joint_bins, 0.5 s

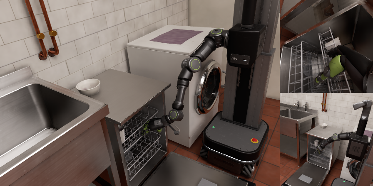R joints 72 16 29 40 61 53 -73, 572 -341 284, -7 -43 -90, 71 -66 25, 83, tips 16 -2 114, 25 99 110, 6 102 115, -10 98 111, -28 94 93. Torso joints 564. Camera 1365 338 1175, -64 -59 -50, -62 78 -12

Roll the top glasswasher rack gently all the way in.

138 104 134 147 133 160 139 255 128 128 128 128 128 128 128 128 128 129 127 128 128 128 128 128
